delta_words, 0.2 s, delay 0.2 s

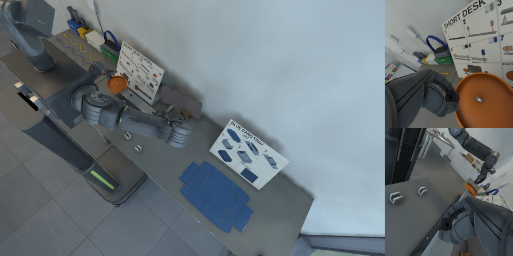R -90 1059 607, -1 100 0, -87 -1 49, 23, tips 13 20 104, 20 54 106, 5 55 105, -9 36 47, -18 35 43. L -459 1058 945, 1 100 -1, 26 -1 -97, 21, tips 12 -20 104, 20 -54 105, 6 -55 105, -8 -36 47, -19 -35 43. Base. Camera 1251, 10 87 47, 99 -12 0

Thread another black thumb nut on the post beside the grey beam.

R right 57 down 21 away 17 cw 3 close 15t501516496i499492498m500494497r500500500l501499501 L right 43 down 22 ccw 12 close 15t504465485i498517493m499516492r500500500l500500500
